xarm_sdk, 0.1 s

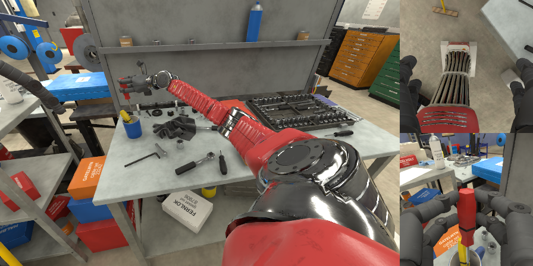R 771 -515 267, 96 19 -19, 18 -98 -7, 15, tips 18 -15 145, 18 16 146, -18 18 146, -18 -17 145. L 463 -93 402, 0 0 -100, 0 -100 0, 126, tips 18 74 147, 18 -74 147, -18 -74 147, -18 74 147. Camera 76 -73 553, 44 -67 -59, -83 -55 0
right.set_servo_cartesian([770.9, -515.2, 266.8, -158.9, -78.5, -10.5])
right.set_gripper_position(101)
right.move_thumb(18.4, -14.6, 144.9)
right.move_index(18.4, 16.3, 146.0)
right.move_middle(-18.4, 17.7, 146.3)
right.move_ring(-18.4, -16.6, 145.2)
left.set_servo_cartesian([463.0, -92.9, 401.8, 180.0, 0.1, 0.0])
left.set_gripper_position(850)
left.move_thumb(18.4, 74.0, 146.6)
left.move_index(18.4, -74.0, 146.6)
left.move_middle(-18.4, -74.0, 146.6)
left.move_ring(-18.4, 74.1, 146.5)

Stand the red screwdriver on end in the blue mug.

right.set_servo_cartesian([780.0, -518.4, 260.0, -159.6, -78.8, -10.0])
right.set_gripper_position(0)
right.move_thumb(17.9, 13.2, 129.1)
right.move_index(18.4, -28.2, 116.4)
right.move_middle(-18.4, -27.1, 116.5)
right.move_ring(-18.4, 25.3, 118.3)
left.set_servo_cartesian([462.2, -92.7, 402.2, 180.0, 0.0, 0.0])
